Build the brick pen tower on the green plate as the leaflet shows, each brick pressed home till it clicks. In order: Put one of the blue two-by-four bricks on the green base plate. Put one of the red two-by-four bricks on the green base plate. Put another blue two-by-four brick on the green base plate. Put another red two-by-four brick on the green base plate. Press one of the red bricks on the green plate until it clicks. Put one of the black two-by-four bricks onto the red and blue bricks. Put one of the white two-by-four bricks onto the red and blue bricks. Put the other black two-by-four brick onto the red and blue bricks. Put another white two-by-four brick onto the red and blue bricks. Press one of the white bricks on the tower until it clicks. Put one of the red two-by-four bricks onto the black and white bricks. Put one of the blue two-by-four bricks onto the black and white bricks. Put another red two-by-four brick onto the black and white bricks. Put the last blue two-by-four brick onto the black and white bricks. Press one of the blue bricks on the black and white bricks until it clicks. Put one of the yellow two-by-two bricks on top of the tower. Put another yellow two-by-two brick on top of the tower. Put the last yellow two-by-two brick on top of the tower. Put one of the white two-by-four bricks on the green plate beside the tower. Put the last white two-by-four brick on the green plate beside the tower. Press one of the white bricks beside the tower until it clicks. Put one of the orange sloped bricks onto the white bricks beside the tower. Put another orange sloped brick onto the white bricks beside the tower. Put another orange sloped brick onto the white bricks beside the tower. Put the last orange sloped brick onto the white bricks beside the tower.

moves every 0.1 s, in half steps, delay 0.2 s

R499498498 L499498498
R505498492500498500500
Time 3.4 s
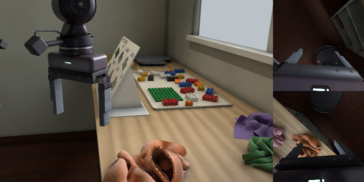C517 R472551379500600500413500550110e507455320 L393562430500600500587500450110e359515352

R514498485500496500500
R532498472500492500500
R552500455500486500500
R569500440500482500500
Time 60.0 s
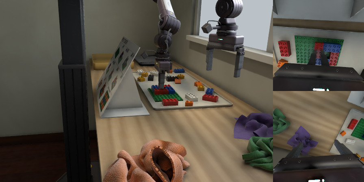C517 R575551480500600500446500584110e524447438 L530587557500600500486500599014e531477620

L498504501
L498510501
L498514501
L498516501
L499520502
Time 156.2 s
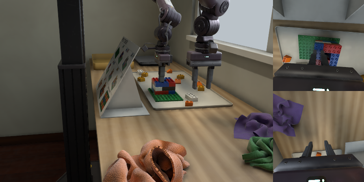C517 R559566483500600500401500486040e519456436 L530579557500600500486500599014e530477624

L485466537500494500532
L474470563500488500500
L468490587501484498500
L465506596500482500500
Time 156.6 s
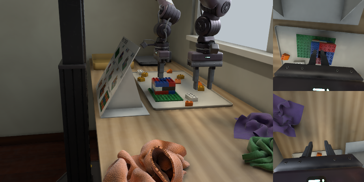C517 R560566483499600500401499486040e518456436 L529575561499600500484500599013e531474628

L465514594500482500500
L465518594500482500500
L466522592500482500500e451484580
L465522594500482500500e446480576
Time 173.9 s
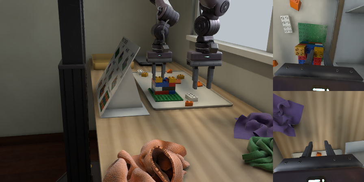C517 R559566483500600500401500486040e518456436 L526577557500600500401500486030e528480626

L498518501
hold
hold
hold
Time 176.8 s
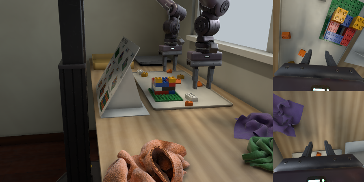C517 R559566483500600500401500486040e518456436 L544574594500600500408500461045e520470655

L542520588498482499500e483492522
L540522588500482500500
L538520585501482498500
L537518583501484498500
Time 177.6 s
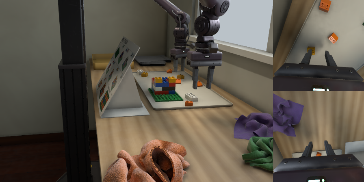C517 R559566483500600500401500486040e518456436 L563584632500600500421500439045e513469664

hold
L497500503
hold
hold
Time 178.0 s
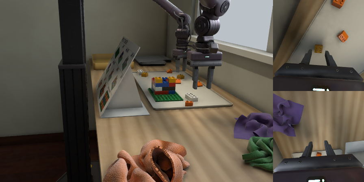C517 R559566483500600500401500486040e518456436 L566585638500600500423500436045e512469664

hold
L498508499
L498518499
L498526501
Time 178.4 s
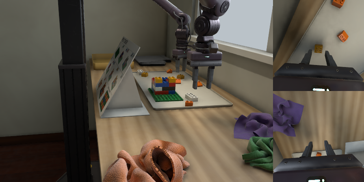C517 R559566483500600500401500486040e518456436 L566585638501600500423500436045e512469664

L498530501
L498524499500500500500
L498516501
L498506501
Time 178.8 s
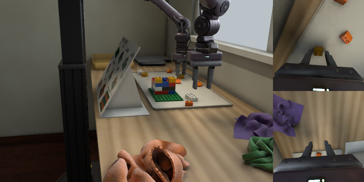C517 R559566483500600500401500486040e518456436 L566591638500600500423500436045e513472661

hold
L498500499500500500460
L500500500500500500460
L498498499500500500460
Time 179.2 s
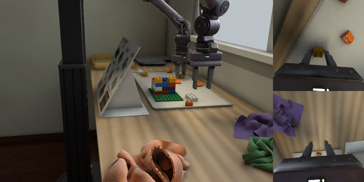C517 R559566483500600500401500486040e518456436 L565593638500600500423500436045e514474660

hold
L498498501500500500464
hold
hold
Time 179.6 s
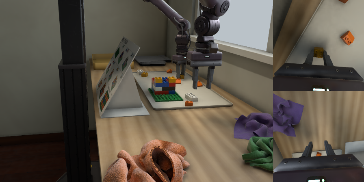C517 R559566483500600500401500486040e518456436 L566593637500600500423500436031e514474659

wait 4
L495486496
L491474489500502500500e502482509
L478464469500508500500
L463458448500514500500
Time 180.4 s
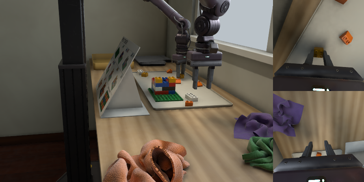C517 R559566483500600500401500486040e518456436 L565591637500600500423500436030e514473660

L453462431500518500500
L446468418500520500500
L443474414500522500500
L443478414500522500500e517500484
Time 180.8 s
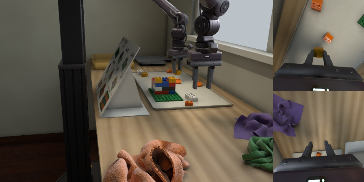C517 R559566483500600500401500486040e518456436 L557583624500600500416500445030e512469664

L443482414499522502500
L443482414499522502500
L441482413500522500500
L441480413500520500500
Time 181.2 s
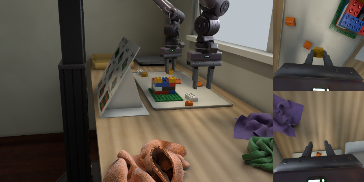C517 R559566483500600500401499486040e518456436 L544578604500600500408500460030e515469661

L443482414500520500500
L444486416498520499500e530516446
L451490428498518499500
L460494443500516500500
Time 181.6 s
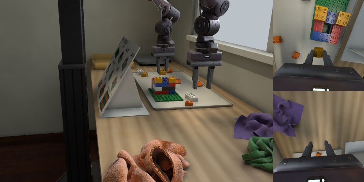C517 R559566483500600500401500486040e518456436 L532574585500600500403500476030e520473652

L471500463499510502500
L483504479500506500500
L492502492
L496500499
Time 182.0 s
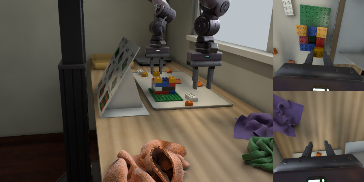C517 R559566483500600500401500486040e518456436 L525574574500600500401500485030e524476643

hold
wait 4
L498502501
L498506501
L498508501
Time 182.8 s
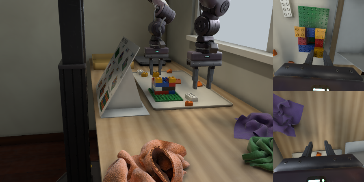C517 R559566483500600500401500486040e518456436 L524574572500600500401500486030e525477641

L498508501
L498508501
L498508501
L498512501
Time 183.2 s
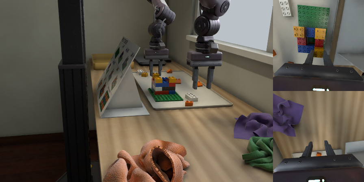C517 R559566483500600500401500486040e518456436 L524576572500600500401500487030e524478641

L498516501
L498518501
L498520501
hold
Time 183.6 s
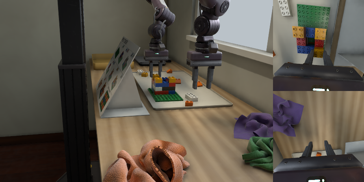C517 R559566483500600500401500486040e518456436 L524577572500600500401500486030e524478641

hold
hold
hold
hold
L498510501
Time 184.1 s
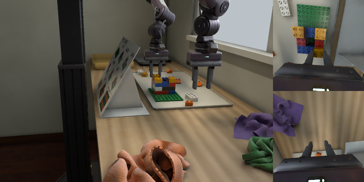C517 R559566483500600500401500486040e518456436 L524577572500600500401500487030e524478641

L498502501500500500510
L498500501
hold
hold
hold
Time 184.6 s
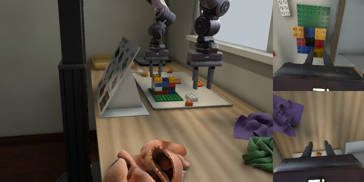C517 R559566483500600500401499486040e518456436 L524577572500600500401500487030e524479641

hold
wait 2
L498488501
L498474506
L497464518500504500500
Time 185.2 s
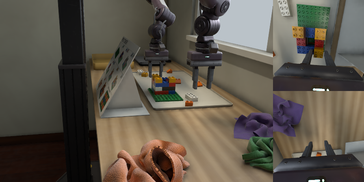C517 R559566483500600500401500486040e518456436 L524577572500600500401500487040e524479641

L492462537500508500505e498468537
L488476565500514500500e485464560
L488494588500518500500e466468578
L485510598500520500500e452472582
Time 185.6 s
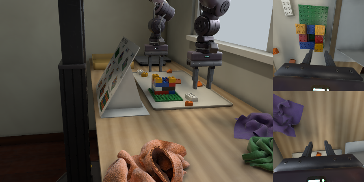C517 R559566483500600500401500486040e518456436 L523570576500600500401500490040e524474646

L485518600500522500500e448470575
L485522598500522500500
L485522598500520500500
L483524597500520500500
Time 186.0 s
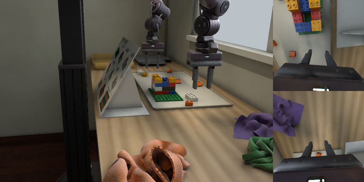C517 R559565484500600500401500486040e518456436 L521572597500600500400500505045e514467663

L483524597500522500500
L485524598500522500500
L488524596500522500500e430486536
L486524596500520500500e434488529
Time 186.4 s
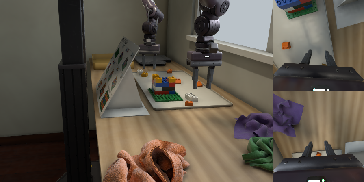C517 R559566483500600500401500486040e518456436 L518576616500600500402500519045e499461676

L484524593500520500500e440490523
L486520579501518498500
L489516563501514498500
L493510542500510500500
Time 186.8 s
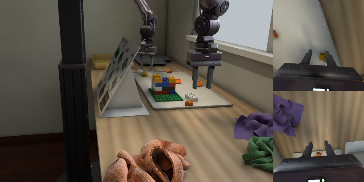C517 R559566483500600500401500486040e518456436 L515582640500600500407500536045e484458683

L495504526500506500500
L499502512
L499500502
hold
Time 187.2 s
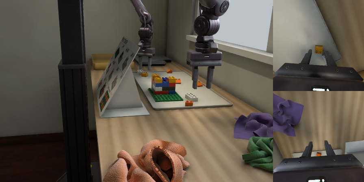C517 R559565484500600500401500486040e518456436 L513585650500600500410500544045e479457684

hold
hold
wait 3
L499500498
hold
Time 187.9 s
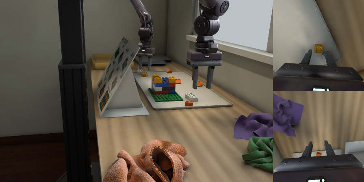C517 R559566483500600500401500486040e518456436 L513585651500600500410500544045e479457685

hold
hold
L498508499
L498518499
L499526498
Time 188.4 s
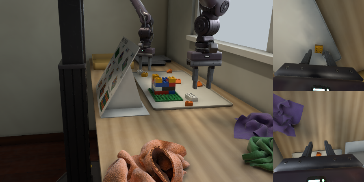C517 R559566483500600500401500486040e518456436 L513585650500600500410500544045e479457684

L496530499
L498524499
L498516499
L500508500
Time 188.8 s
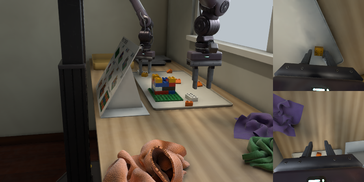C517 R559566483500600500401500486040e518456436 L513591650500600500410500543045e482460683

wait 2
L498498499500500500460
L498498499500500500460
L498498499500500500460
hold
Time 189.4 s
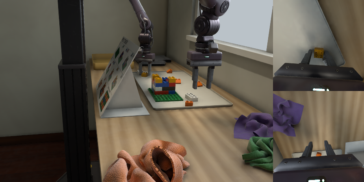C517 R559566483500600500401500486040e518456436 L513593650500600500410500544045e483462682

L498500499500500500460
hold
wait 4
L499490498
L501478490500498500500
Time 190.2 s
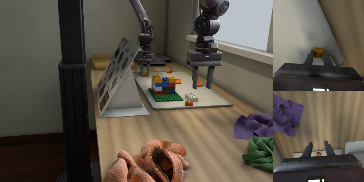C517 R559566483500600500401500486040e518456436 L513593650500600500410500544030e483462682

L511466470500492500500
L516460449500488500500
L524464430500484500500
L527470418500482500500e552514479
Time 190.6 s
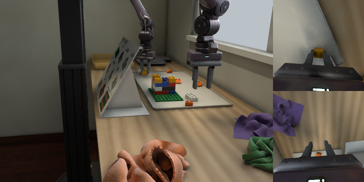C517 R559565484500600500401500486040e518456436 L514589647500600500409500541030e483460683

L529476411500480500500e564516472
L531480411500480500500e564524466
L529482411500480500500
L527484410500480500500
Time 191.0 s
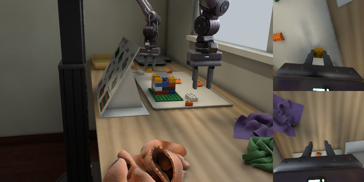C517 R559565483500600500401500486040e518456436 L521582629500600500404500528030e492462679

L530484409500480500500
L530484409500480500500
L529484411500480500500e561524436
L531484411500480500500e559520431
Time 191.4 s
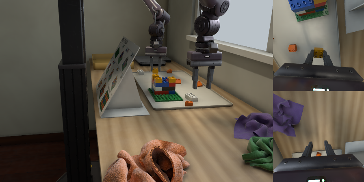C517 R559566483500600500401500486040e518456436 L528578609500600500401500513030e505469669

L530484413500480500500e551520429
L526486416500480500500
L522490429500482500500
L517494445500486500500
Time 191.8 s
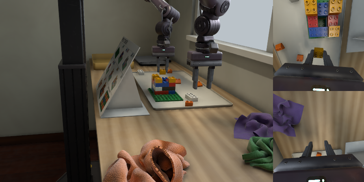C517 R559566483500600500401500486040e518456436 L535575589500600500400500498030e518475654

L512500464498492499500
L505502481498496499500
L502502492
hold
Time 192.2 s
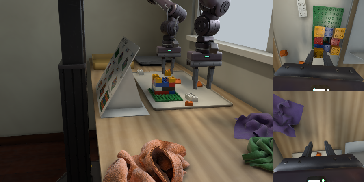C517 R559566483500600500401500486040e518456436 L539574575500600500401500487030e523478643

hold
hold
L498498501
hold
L497498503
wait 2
